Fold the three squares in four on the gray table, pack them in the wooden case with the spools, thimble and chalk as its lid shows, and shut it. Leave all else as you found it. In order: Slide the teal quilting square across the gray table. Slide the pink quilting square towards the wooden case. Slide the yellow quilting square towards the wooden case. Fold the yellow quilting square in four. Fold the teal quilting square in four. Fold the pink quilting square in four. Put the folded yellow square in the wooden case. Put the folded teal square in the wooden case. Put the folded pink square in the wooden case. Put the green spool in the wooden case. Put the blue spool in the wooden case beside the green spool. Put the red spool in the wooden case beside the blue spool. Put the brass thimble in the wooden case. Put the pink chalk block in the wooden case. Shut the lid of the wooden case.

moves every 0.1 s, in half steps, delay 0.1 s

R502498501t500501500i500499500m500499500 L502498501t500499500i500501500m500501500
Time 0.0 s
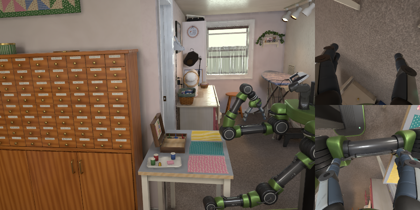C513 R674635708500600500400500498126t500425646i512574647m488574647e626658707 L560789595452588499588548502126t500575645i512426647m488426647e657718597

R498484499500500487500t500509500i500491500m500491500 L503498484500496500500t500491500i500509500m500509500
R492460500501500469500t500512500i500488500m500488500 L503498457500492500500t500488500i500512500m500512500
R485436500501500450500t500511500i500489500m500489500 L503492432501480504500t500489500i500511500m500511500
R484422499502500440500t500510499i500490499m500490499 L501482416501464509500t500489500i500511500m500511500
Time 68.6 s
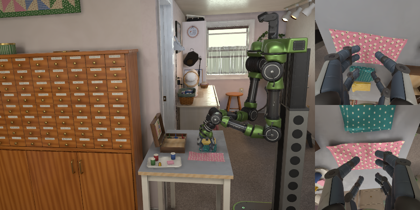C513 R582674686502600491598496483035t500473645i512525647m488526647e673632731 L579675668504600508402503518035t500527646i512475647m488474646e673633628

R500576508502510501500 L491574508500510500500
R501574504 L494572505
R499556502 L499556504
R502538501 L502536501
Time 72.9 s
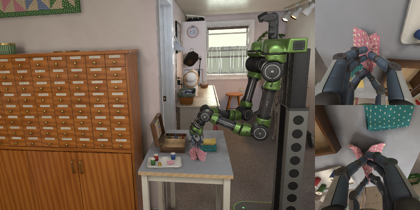C513 R564665691502600491598496479000t500491645i512503646m488504647e656628726 L560665673505600508402503522000t500508644i512492645m488494647e651632636

R468456509501500503500 L469456507499500502500
R508490500501500509500 L509490499501500509500
R544516493505500518500 L545514491503500518500
R578536485507500525500 L579536483505500525500
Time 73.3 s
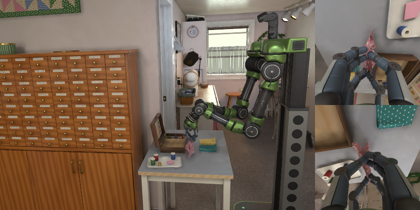C513 R559659692499600491598499479000t500491645i512503646m488504647e656628726 L555659674503600508402501522000t500508644i512492645m488494647e651631637

R596544480508500530500 L596544480507500531500
R601552479506502533500 L599552479508500534500
R596558482508500536500 L594558479508500536500
R587562483508500536500 L586562481508500536500
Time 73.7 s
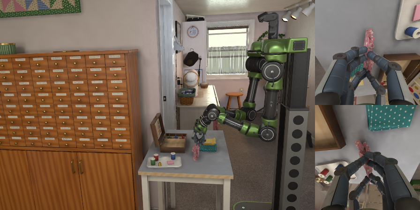C513 R575667689481598496596518478000t500491645i512503646m488504647e677633733 L570667671484598512404482521000t500508644i512492645m488494647e677633626

R579566483508500536500 L579566483508500536500
R576568484508500536500 L575568482508500536500
R574568485508500534500 L574566483508500536500
R567554487506500529500 L569554486507500531500
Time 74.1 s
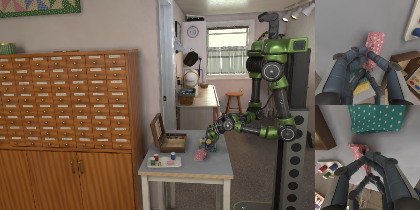C513 R588678686460592500590539480000t500492645i512503646m488504647e689633743 L583678667464592516410461520000t500508644i512492645m488494647e698627614

R560540489505500525500 L562540488507502525500
R551528491504500520500 L553528491505502518500
R533518496 L535518494503502511500
hold
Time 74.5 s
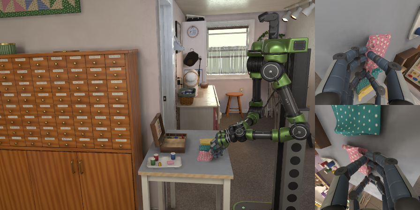C513 R597684684447585503583553482000t500492645i512503646m488504647e692633748 L593685665451585519417448519000t500508644i512492645m488494647e705622606

hold
hold
hold
R502500501
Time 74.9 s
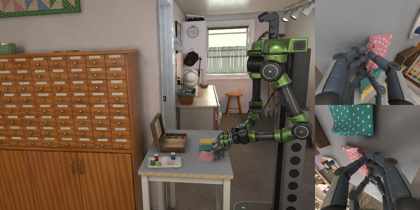C513 R598685684446584503583553482000t500492645i512503646m488504647e692633748 L594685665450584520418447519000t500508644i512492645m488494647e705622605

Rt500514493i500490495m500488494 Lt500489495i500507497m500511495
Rt500505496i500500498m500498497 Lt500498498i500500499m500502498
Rt500490499i500514500m500513499 Lt500511501i500489501m500488500
Rt500482501i500522501m500521500 Lt500518502i500483502m500481500
Rt500481502i500521501m500521501 Lt500519502i500484502m500481501
Rt500489501i500513501m500513501 Lt500511501m500488500
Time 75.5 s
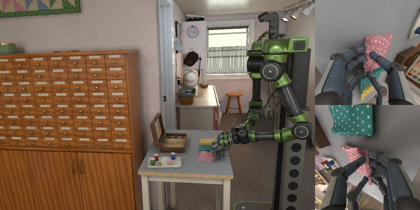C513 R598685684446584504583553482020t500480645i512517647m488517646e692633748 L594685665450584520418447519021t500520645i512481646m488482646e705622605

Ri500505500m500505500 Lt500504500i500496500m500495500
hold
R504492501 L504492499
R516470503 L513470493500498500500
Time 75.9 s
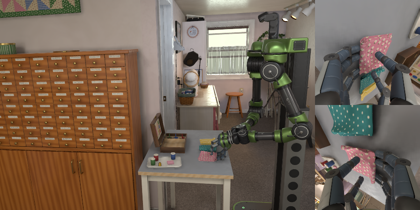C513 R598685684446584503583553482035t500473646i512526647m488525647e692633748 L594685665450584520418447519035t500527646i512475646m488475647e705622605

R526444512497502495500 L512442481503492497500
R527420542493508487500 L491414462509478490500
R519408573491516481500 L465400445514464481500
R516408603489520476500 L443392434517452478500
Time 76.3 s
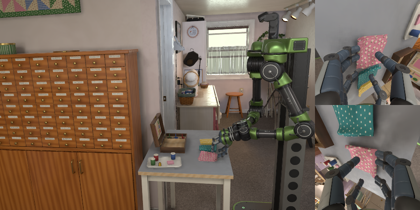C513 R602676688450587503584549478035t500473646i512526647m488525647e696632753 L594675661451585519415449511035t500527645i512475646m488475647e710620607

R513414619487522473500 L432392429518448476500
R513420628488524471500 L428394423518446476500
R511426631490524472500 L426394420516444476500
R513430632492524470500 L425394418516442476500
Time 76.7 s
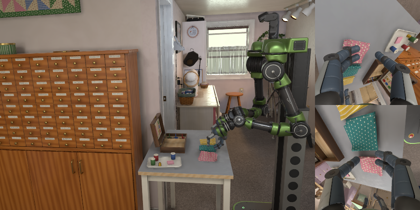C513 R605661708465594501587533464035t500473646i512526647m488525647e706630754 L583657648459590514410462478035t500527645i512475646m488475647e701627621

R513434632492526470500 L425394418513442477500
R513434634494526471500 L424394415511440478500
R513434634496526472500 L423396417510440480500
R512434636497526470500 L423394417508438480500
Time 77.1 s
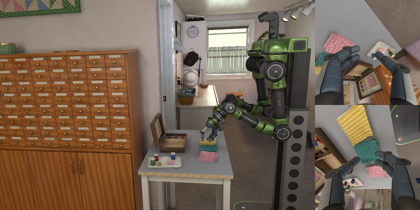C513 R607649731482598500585515450035t500473646i512526647m488525647e707631745 L570639634467594509419477446035t500527645i512475646m488475647e673633629

R513440626498524472500 L430402424508442482500
R510458587500516481500 L453430448504458487500
R507478544501508490500 L479464474
hold
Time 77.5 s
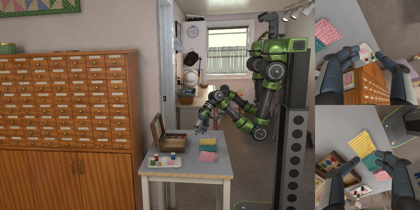C513 R609640750497600499580502440035t500473646i512526647m488525647e697633739 L559625622475597505437487423035t500527645i512475646m488475647e647631631

hold
hold
L500500500
R498502499
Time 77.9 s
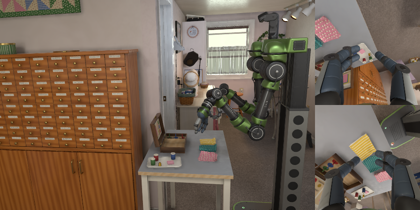C513 R610640751497600500579502439035t500473646i512526647m488525647e697633739 L559624622475597504438487422035t500527645i512475646m488475647e647631631

R497502501 L497502501
R497502501
L500500500
hold
